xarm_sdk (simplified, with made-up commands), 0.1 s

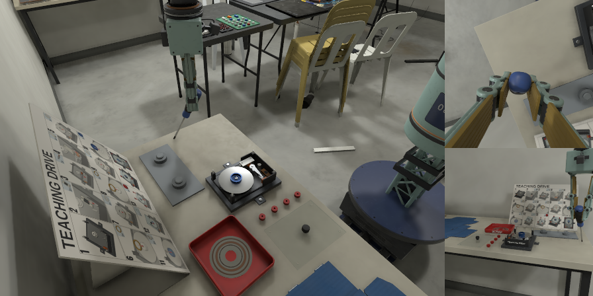R 892 -427 928, 2 -1 -100, 48 88 0, 31. Base. Camera 1180 197 1360, -39 -62 -68, -84 55 -3
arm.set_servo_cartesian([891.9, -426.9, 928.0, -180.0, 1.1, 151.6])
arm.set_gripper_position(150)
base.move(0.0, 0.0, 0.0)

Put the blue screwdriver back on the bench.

arm.set_servo_cartesian([867.0, -414.2, 908.0, -180.0, 0.0, 151.5])
arm.set_gripper_position(124)
base.move(0.0, 0.1, 0.0)
